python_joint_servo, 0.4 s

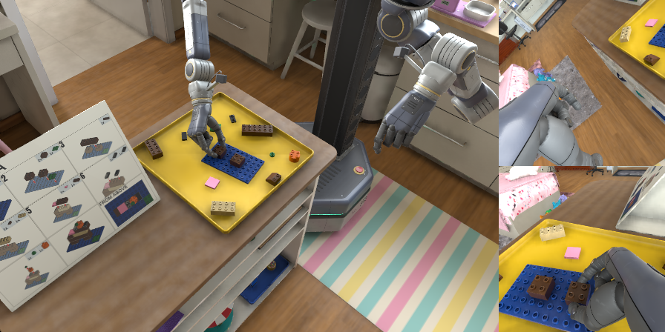R joints 29 92 -129 82 64 0 89, 563 -26 28, -10 64 -76, 99 15 0, 16, tips 14 26 124, 16 68 125, 6 45 62, -10 43 56, -22 41 51. L joints 90 63 -49 117 75 -99 5, 375 373 212, 0 1 -100, -99 10 0, 48, tips 15 -2 124, 15 -87 122, 6 -44 74, -10 -40 66, -22 -39 60. Torso joints 430. Base. Camera 1109 572 916, -49 -42 -77, -68 73 3
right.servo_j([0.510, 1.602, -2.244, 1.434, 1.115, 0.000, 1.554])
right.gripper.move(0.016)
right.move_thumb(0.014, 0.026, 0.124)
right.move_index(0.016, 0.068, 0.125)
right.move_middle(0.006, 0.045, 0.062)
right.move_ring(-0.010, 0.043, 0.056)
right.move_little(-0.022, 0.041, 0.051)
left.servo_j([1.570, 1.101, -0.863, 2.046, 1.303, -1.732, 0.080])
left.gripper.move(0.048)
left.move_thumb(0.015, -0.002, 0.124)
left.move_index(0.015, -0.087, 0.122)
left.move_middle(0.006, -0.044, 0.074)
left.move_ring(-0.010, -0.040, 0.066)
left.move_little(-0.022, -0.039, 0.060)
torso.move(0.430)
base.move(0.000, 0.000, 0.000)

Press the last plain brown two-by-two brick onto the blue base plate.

right.servo_j([0.512, 1.591, -2.240, 1.432, 1.051, -0.002, 1.606])
right.gripper.move(0.020)
right.move_thumb(0.016, 0.023, 0.124)
right.move_index(0.016, 0.070, 0.125)
right.move_middle(0.007, 0.044, 0.063)
right.move_little(-0.021, 0.041, 0.052)
left.servo_j([1.551, 1.085, -0.898, 2.079, 1.294, -1.707, 0.102])
left.gripper.move(0.027)
left.move_thumb(0.016, -0.017, 0.107)
left.move_index(0.016, -0.076, 0.107)
left.move_middle(0.006, -0.043, 0.074)
left.move_little(-0.021, -0.039, 0.059)
torso.move(0.431)
